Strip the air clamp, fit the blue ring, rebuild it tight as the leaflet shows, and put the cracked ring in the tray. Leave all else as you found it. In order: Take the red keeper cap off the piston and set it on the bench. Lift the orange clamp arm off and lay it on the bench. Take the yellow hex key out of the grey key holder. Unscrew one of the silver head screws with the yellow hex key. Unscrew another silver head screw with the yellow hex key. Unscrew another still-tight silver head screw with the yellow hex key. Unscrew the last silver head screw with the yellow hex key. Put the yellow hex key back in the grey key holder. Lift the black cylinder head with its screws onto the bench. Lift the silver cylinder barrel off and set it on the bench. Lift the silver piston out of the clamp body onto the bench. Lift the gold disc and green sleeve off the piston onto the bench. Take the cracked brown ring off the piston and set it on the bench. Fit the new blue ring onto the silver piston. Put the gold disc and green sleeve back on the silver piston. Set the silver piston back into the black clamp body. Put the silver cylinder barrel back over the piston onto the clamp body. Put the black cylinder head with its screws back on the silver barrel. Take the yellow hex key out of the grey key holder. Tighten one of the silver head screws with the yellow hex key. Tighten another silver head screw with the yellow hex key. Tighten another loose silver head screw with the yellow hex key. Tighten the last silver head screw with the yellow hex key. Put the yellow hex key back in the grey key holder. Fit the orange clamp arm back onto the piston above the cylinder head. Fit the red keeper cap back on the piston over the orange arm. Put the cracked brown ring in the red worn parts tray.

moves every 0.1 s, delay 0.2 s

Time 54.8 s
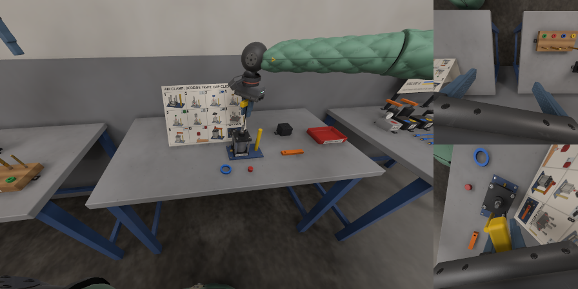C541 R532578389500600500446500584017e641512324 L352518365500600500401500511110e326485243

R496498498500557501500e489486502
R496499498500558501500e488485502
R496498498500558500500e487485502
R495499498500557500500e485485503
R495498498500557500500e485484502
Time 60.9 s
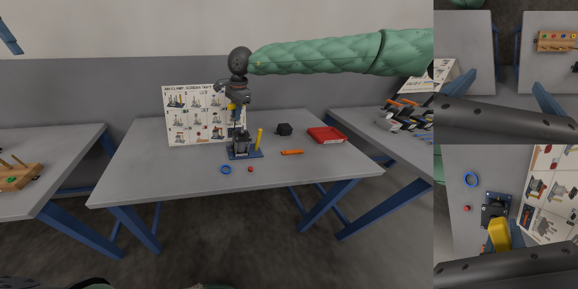C541 R522581388501600501427500568017e634514330 L352518365500600500401500511110e326485243

R501500498499441500500
R500500498499442500500
R501499498499442500500e499517506
R501499498499443501500
R501499498499448500500e497514506
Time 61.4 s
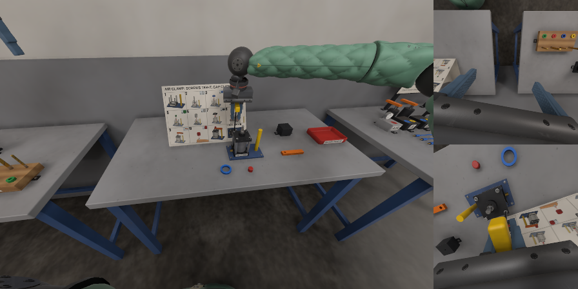C541 R522581388501600501402501480017e636521332 L352518365500600500401500511110e326485242

R501496498499481500500
R501492498499517500500e495494502
R501492498500542500500e494489501
R501495498500552500500e493488501
R501498499500554500500e494491501
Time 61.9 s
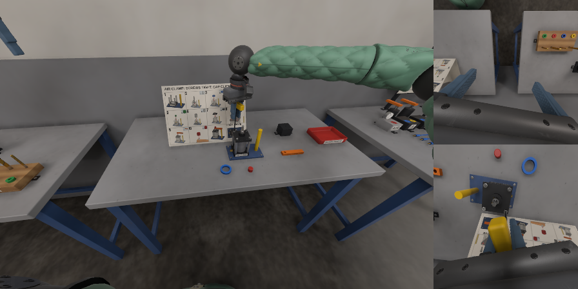C541 R522580387501600500403501477017e636521331 L352518365500600500401500511110e326485242

R501498500500556501500
R500499499500556501500e494489500
R501499499500555500500
R501497498500555500500
R501498498500556500500e493488500
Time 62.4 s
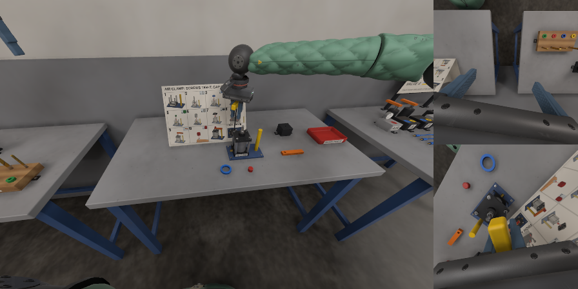C541 R522580388500600500429500571017e634514330 L352518365500600500401500511110e326485243

R501498499501556500500
R501498499501556500500e491484499
R501499499500559500500
R501498499500559500500
R501498499500557500500e490485499
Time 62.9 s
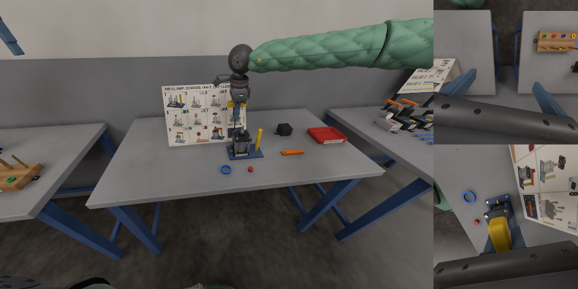C541 R522580388500600500526500596017e632505328 L352518365500600500401500511110e326485243

R500498498501558500500
R501498498501560500500e488481498
R501499498500558500500
R501498499500558500500e486481498
R501498500500559500500
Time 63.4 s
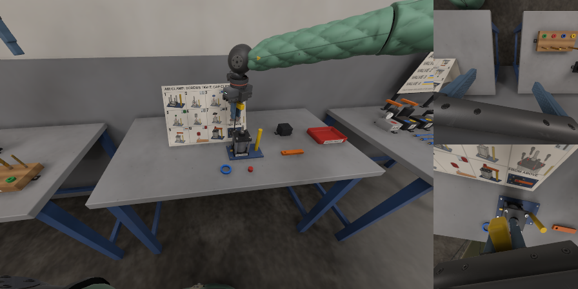C541 R522580388500600500594500534017e629496325 L352518365500600500401500511110e326485243

R501498500501558500500
R501499499501558500500e483479497
R501498498500558500500
R501498498500560500500e479477496
R501499499500561500500
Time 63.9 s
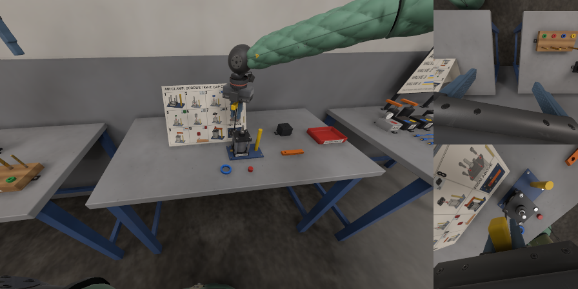C541 R522580388500600500567500426017e622483321 L352518365500600500401500511110e326485243

R501498499500551500500
R501498499500536500500e482486498
R502501499501521500500
R501504499
R501505499500502500500
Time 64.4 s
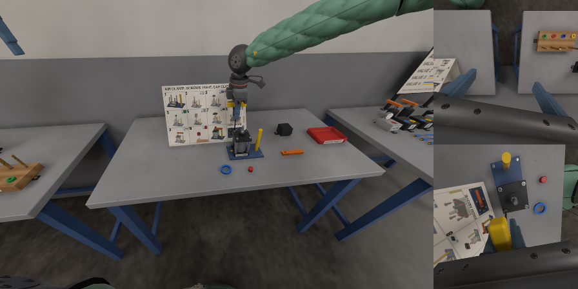C541 R522580388500600500506500400017e615473317 L352518365500600500401500511110e326484243

hold
hold
R501500498500496500500
R501500498500475500500
R501499498500452500500
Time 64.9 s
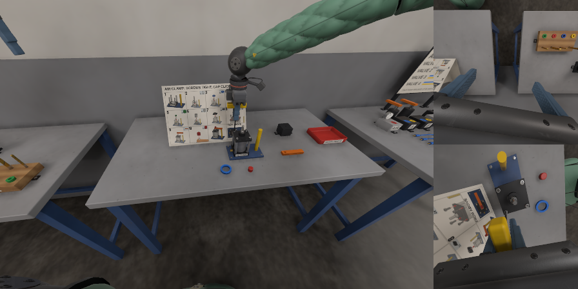C541 R522581388501600500506500400017e615473318 L352518365500600500401500511110e326484243

R501499499499442501500
R501499499499441501500e515531515
R501499499499440501500
R500499498500440501500
R500499498500441500500e508527512
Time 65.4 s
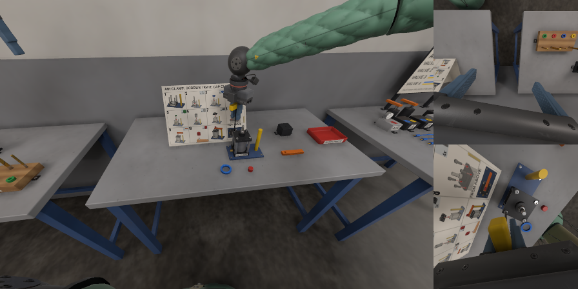C541 R522581388500600500586500449017e624486322 L352518365500600500401500511110e326484243

R500499498500442500500
R500499499499442501500e507526511
R501499499499441501500
R501500499500441501500e506525510
R500500498500442501500
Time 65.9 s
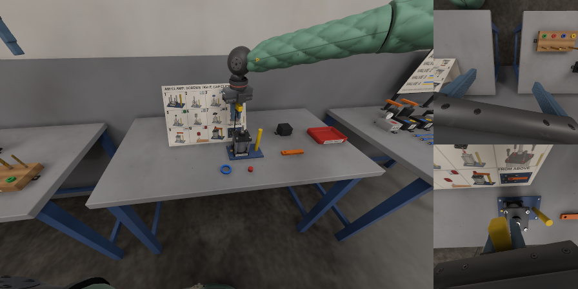C541 R522581388501600500580499561017e629498326 L352518365500600500401500511110e326484243

R500499499500441501500e503523509
R500499499499441501500
R500499499499443501500e502521508
R500499498500443501500
R500499498500444501500e501518507
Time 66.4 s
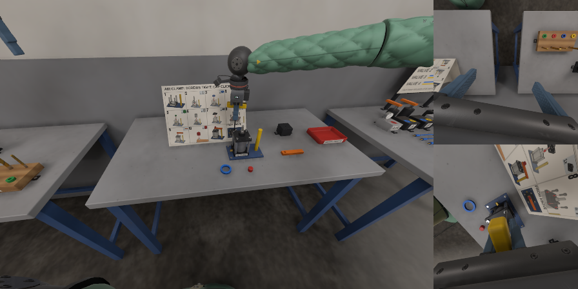C541 R522581388501600500485500599017e632508329 L352518365500600500401500511110e326485243

R500499498499445501500
R500499498499444501500
R501499498499444501500e500519507
R501499498499445501500
R500499498499444500500e498517507
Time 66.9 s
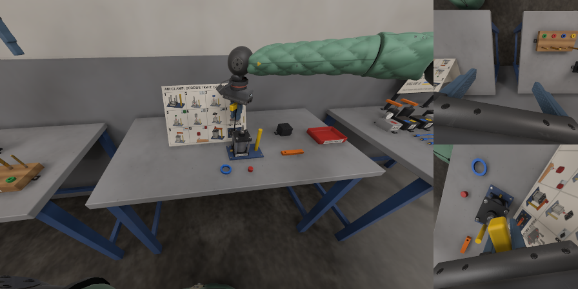C541 R522581388501600501413500549017e635516330 L352518365500600500401500511110e326485242

R500499498499444500500
R500499498499444500500e497516507
R501499498499445500500
R501498498499462500500
R501494498499497501500e495500503
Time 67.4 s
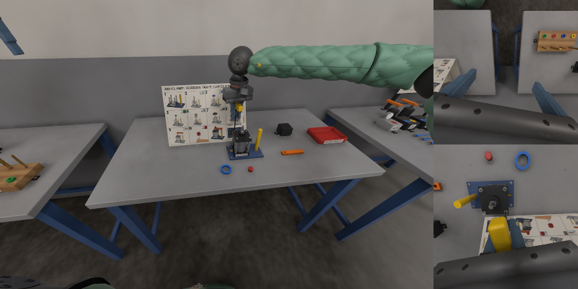C541 R522581388501600501413501451017e636523332 L352518365500600500401500511110e326485242

R501492498499529501500e494490501
R501492498500547500500e493488501
R500497499500554500500e494490501
R500499499500556500500
R501499499500555500500
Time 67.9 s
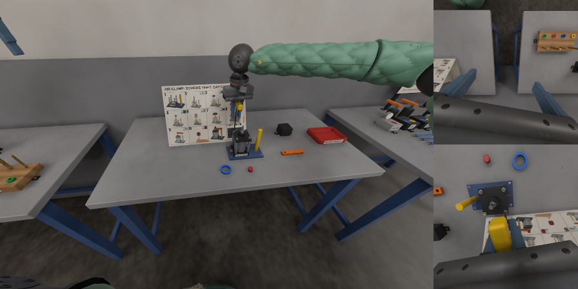C541 R522579388500600500400500496017e635518331 L352518365500600500401500511110e326485243

R501498499500555500500e494489500
R501498499501555500500
R501498498501555500500e493486499
R501498498500555501500
R501497499500557501500e491486500
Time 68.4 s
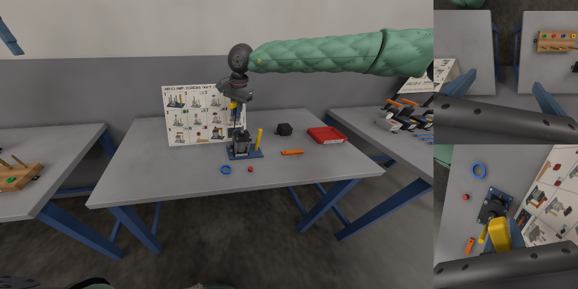C541 R522579387501600500443500582017e634511329 L352518365500600500401500511110e326484242

R501498499500557500500
R501499499501558500500
R501499499501559500500e490484499
R501498499500558500500
R501497499500559500500e487482499
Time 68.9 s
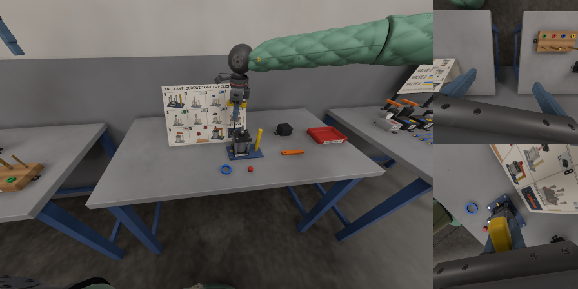C541 R522580388500600500553500585017e632503327 L352518365500600500401500511110e326485243

R501499499500558500500
R501498499500557500500e487482498
R501499499500557500500
R501498499501559500500e484479497
R501498498501559500500
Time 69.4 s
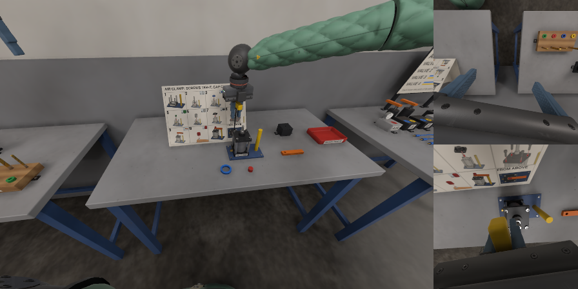C541 R522580388500600500600500506017e627492324 L352518365500600500401500511110e326485243

R501498498500559500500e482478496
R501498499500559500500
R501498499500560500500
R501498499500558500500e477477495
R501498499500545500500
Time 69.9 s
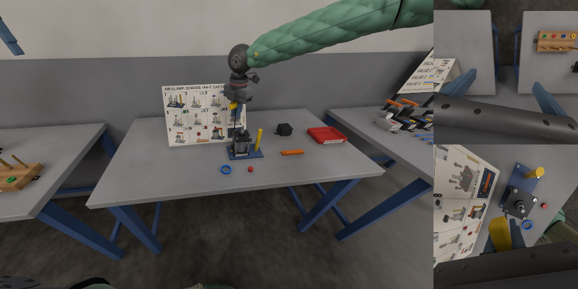C541 R522579388500600500551500414017e620479320 L352518365500600500401500511110e326485243

R501498499501531500500
R501503498500516500500
R501506499
hold
R501504499
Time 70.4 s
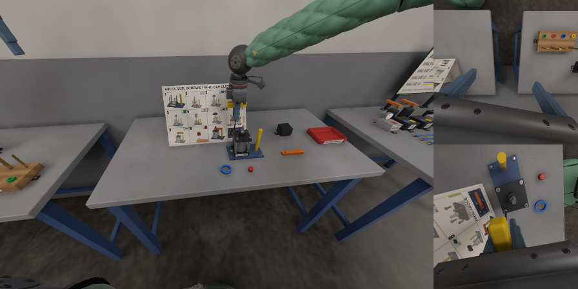C541 R522580388500600500504500400017e614472318 L352518366500600500401500511110e326484243

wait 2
R502500499
R502498499
R502500499
R501502498
R501502498
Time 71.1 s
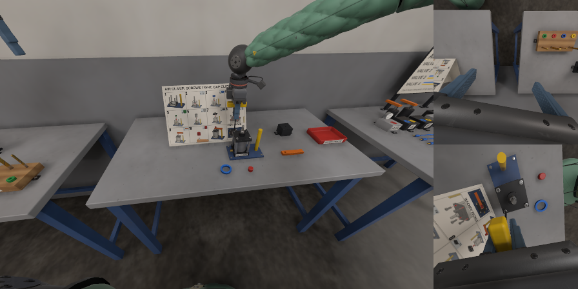C541 R522580388500600500504500400017e614472317 L352518366500600500401500511110e326484243

hold
hold
hold
R501500499500475500500
R501499499500450500500
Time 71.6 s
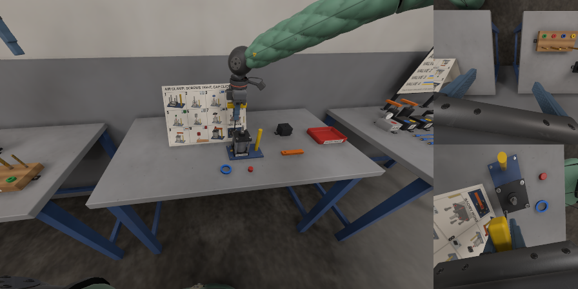C541 R522581388501600500508500400017e614472318 L352518366500600500401500511110e326484243

R501499499499441501500e517532516
R501499499499441501500
R500499498500441501500
R500499498500442501500e510528513
R500500499500441500500
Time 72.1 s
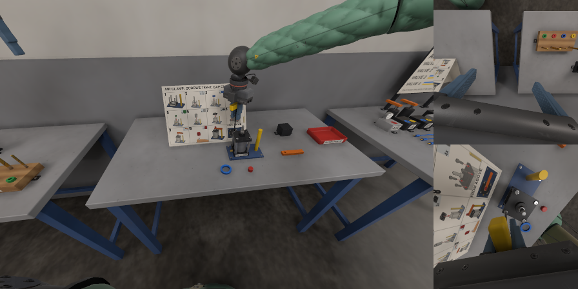C541 R522581388501600500586500449017e623486322 L352518365500600500401500511110e326484243

R500500499500442500500
R501499499500441501500e508528511
R501499499499442501500
R501499499499442501500e505524510
R500499498500441501500
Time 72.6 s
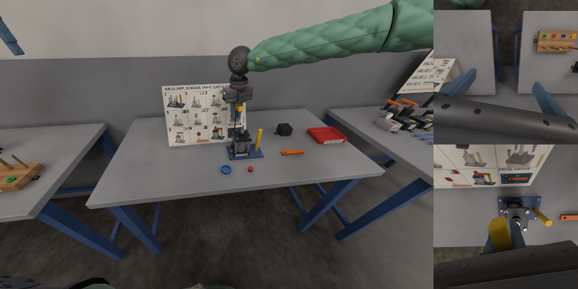C541 R522581388501600500586499551017e629497326 L352518365500600500401500511110e326484243

R500499498500442501500e504523509
R500500498500442500500
R500499499499442500500e501521509
R501499499499443501500
R501499499499445501500e502520507
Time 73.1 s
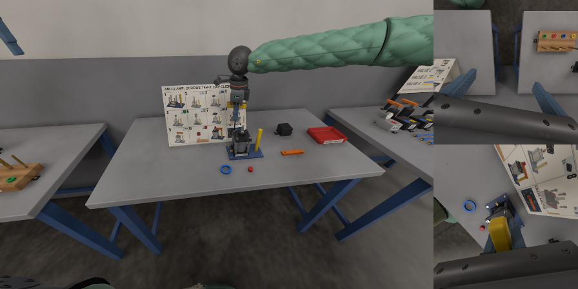C541 R522581388501600500486500599017e632507329 L352518365500600500401500511110e326485243

R501500498500443501500
R500500498500443500500e500517507
R500499499499445500500
R500499499499445500500e498516507
R501499499499444501500
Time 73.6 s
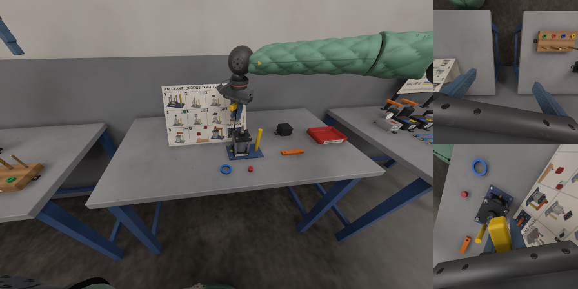C541 R522581388501600500408501539017e634515331 L352518365500600500401500511110e326485243

R501499498500444501500e499516506
R501499498500444500500
R501499498500445500500
R501497499499462500500e497510505
R501494499499497500500
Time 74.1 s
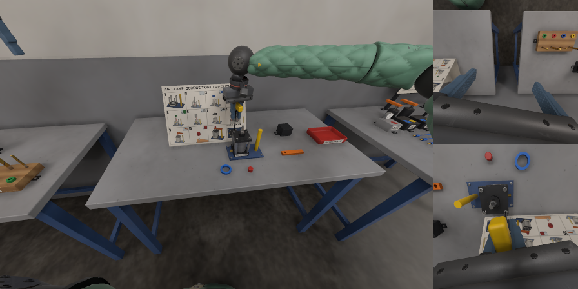C541 R522581388500600501417501444017e636523332 L352518365500600500401500511110e326485243

R500492498500529500500
R500493498501547500500e495489500
R501497498500553500500e494488500
R501498499500555501500
R501499499500555501500e494489500
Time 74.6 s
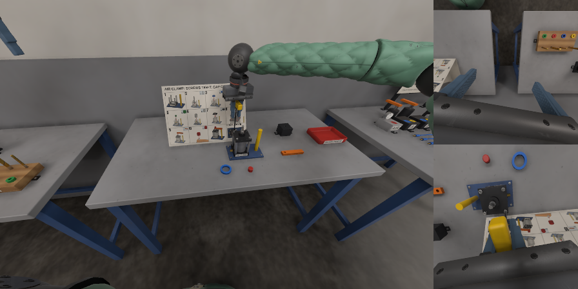C541 R522579388501600500400501495017e635518331 L352518365500600500401500511110e326485243

R501499499500555500500
R501498499500557500500
R501498499500557500500e493488500
R501498499501558500500
R500498499501558500500e491484499
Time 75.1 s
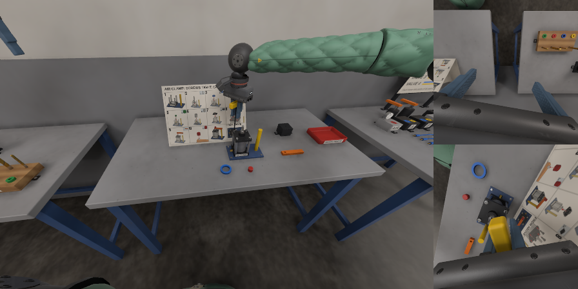C541 R522579388500600500453500588017e634511329 L352518365500600500401500511110e326485243

R501498498500558500500
R501498499500558501500e491485499
R501498499500558500500
R501498499500558500500e489483499
R501499499501558500500
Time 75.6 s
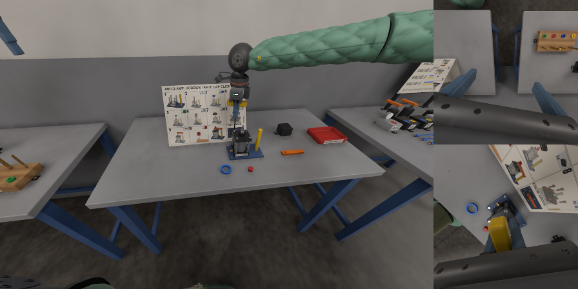C541 R522579388500600500545500589017e631502327 L352518365500600500401500511110e326485243

R501498499501559500500e487482498
R501498499500559500500
R501498499500558500500e485481498
R501499499500558500500
R501498498500559500500e482478496
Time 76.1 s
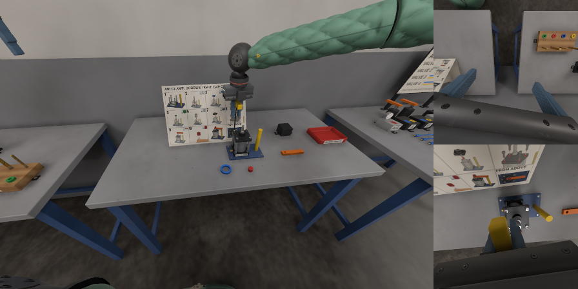C541 R522579388500600500600500504017e627491324 L352518365500600500401500511110e326484243

R502498498500558500500
R501498499501558500500
R501498499500560500500e477476496
R501498499500558500500
R501498499500544500500
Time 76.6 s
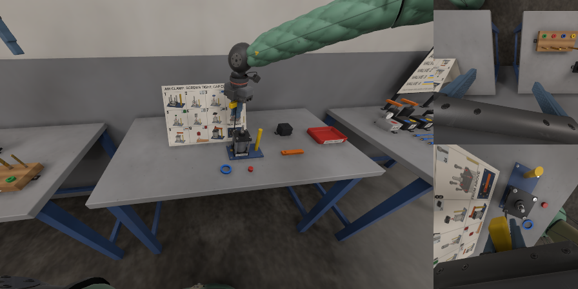C541 R522579388500600500549500413017e619477319 L352518365500600500401500511110e326484243

R501500498500528500500
R502503499500514500500
R501505499
hold
hold
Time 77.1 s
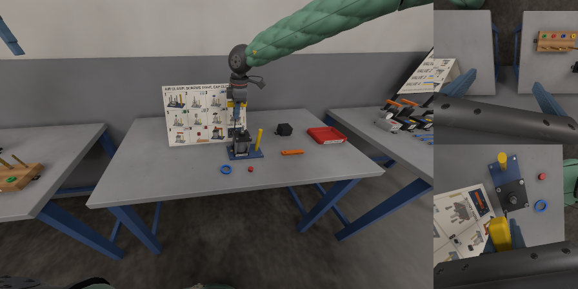C541 R522580388500600500504500400017e614472317 L352518366500600500401500511110e326484243

hold
R501499498500475501500
R501499499500450501500
R501499499499439501500e518533516
R501499499499439501500
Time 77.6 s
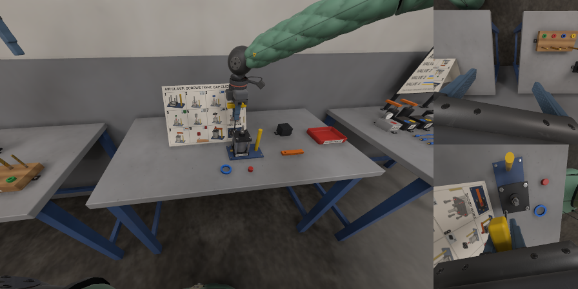C541 R523581388501600501538500408017e618476319 L352518366500600500401500511110e326484243

R500499499500439501500
R500499499500440501500e512530514
R500499499500441501500
R500499499500441501500
R500499498500441501500e508527511
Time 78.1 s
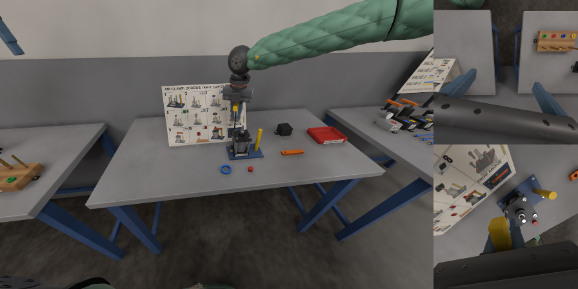C541 R522581388501600500600499491017e626490324 L352518365500600500401500511110e326485243

R501499498500442501500
R500499498500442501500e505523509
R501499499500442501500
R500499499500442501500e502523510
R500499499499441501500
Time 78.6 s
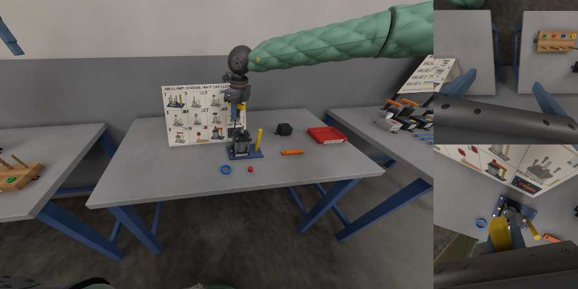C541 R522580388501600501555499583017e631501327 L352518365500600500401500511110e326484243

R500499499500441500500e501521509
R500500498500442501500
R501500498500443501500e502520507
R501499499499443501500
R501499499499443501500e499518508
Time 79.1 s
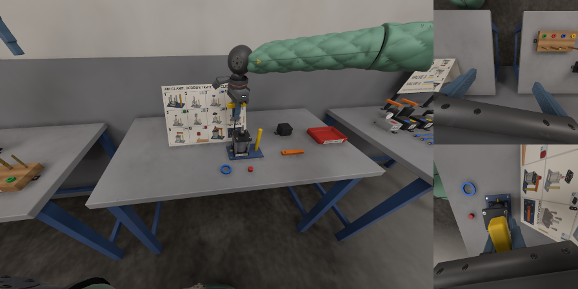C541 R522580388501600501444500583017e634510329 L352518365500600500401500511110e326485243

R500499498500445500500
R500499498500444500500
R500499498500445500500e498517507
R501499499499444501500
R501499499499445501500e498515506
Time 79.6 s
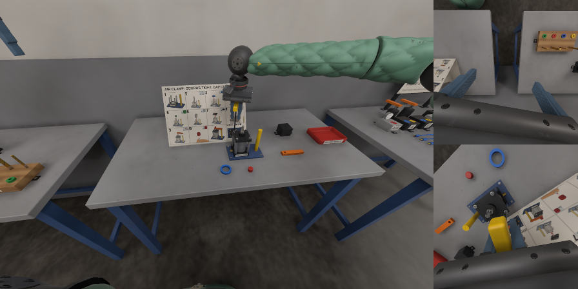C541 R522581388501600501400501505017e635518331 L352518365500600500401500511110e326485243

R501499499499444500500
R500497498
R500493498500505500500
R501492498500534501500e495490500
R501494498500548501500e495487499
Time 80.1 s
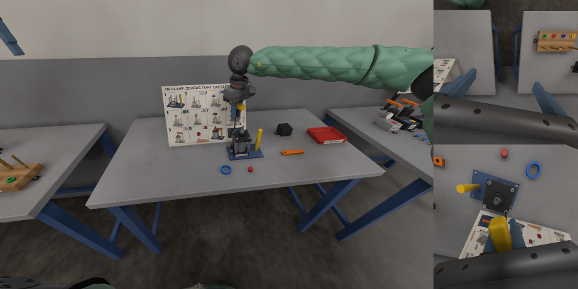C541 R522579388500600500412500453017e636522332 L352518365500600500401500511110e326485242

R501497498500554500500e494489500
R501498499500557500500
R501499500500555500500e493489501
R501499500500556500500
R500498499501556500500
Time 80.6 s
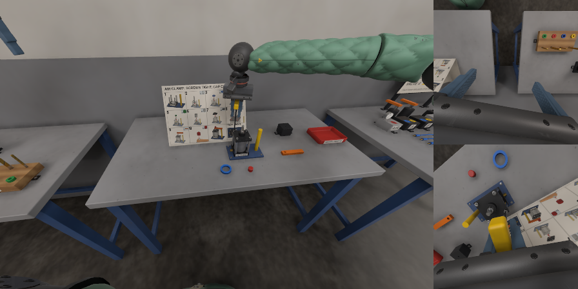C541 R522579388500600500412500548017e635515330 L352518365500600500401500511110e326485243

R501498498501557500500e493487499
R501497498500557500500
R501498499500558501500e491485499
R501499499500558501500
R501499499501559500500e490484499
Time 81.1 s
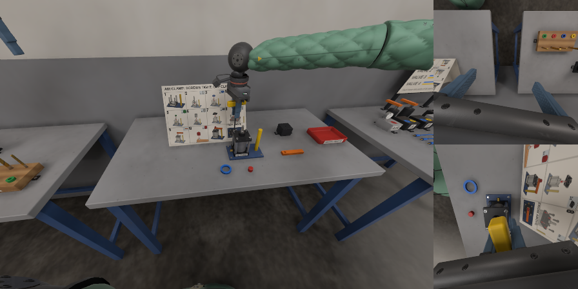C541 R522578388500600500487500599017e633506328 L352518365500600500401500511110e326484243

R501499499500559500500
R501497499500557500500e488482499
R501498499500557500500
R501498499500558500500
R501499498500558500500e486482498
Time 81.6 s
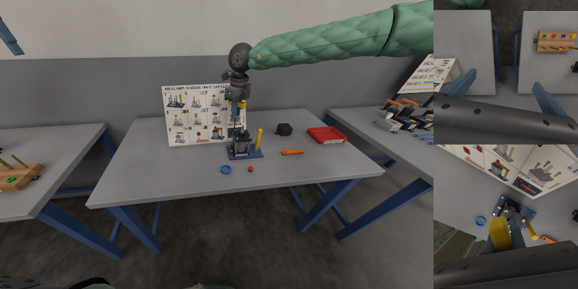C541 R522579388500600500581500558017e629496325 L352518365500600500401500511110e326485243

R501498499500558500500
R501498499501558500500e483478496
R501498499501557500500
R501497498500557500500
R501498498500560500500e478477496
